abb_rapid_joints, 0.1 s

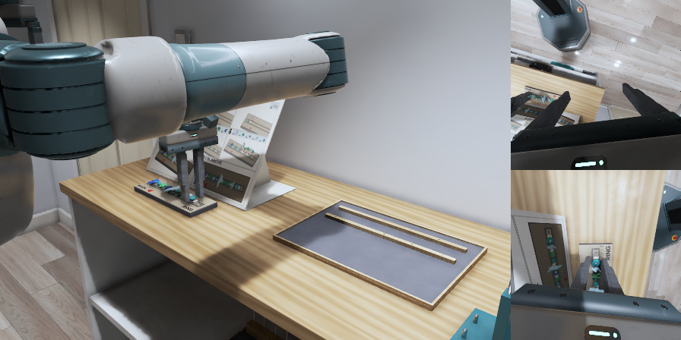R joints 91 30 -102 106 -93 79 -160, 572 -116 37, 0 0 -100, -83 56 0, 26. L joints 115 54 -90 115 -68 102 -116, 503 286 302, 0 0 -100, 0 100 0, 128. Torso joints 701. Base. Camera -302 -592 456, 88 32 -34, 34 -94 -1
T_ROB_R: MoveAbsJ [91.0,30.4,-102.0,106.4,-92.9,78.7,-159.6], vmax, fine, tool0;
T_ROB_R: g_MoveTo 26.4;
T_ROB_L: MoveAbsJ [114.9,53.6,-90.1,114.9,-68.0,101.6,-116.5], vmax, fine, tool0;
T_ROB_L: g_MoveTo 128.0;
Set_torso [700.5];
Set_base [0.0,0.0,0.0];

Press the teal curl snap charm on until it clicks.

T_ROB_R: MoveAbsJ [91.3,30.5,-101.9,106.5,-92.6,78.9,-159.7], vmax, fine, tool0;
T_ROB_R: g_MoveTo 33.4;
Set_base [0.1,0.0,0.0];
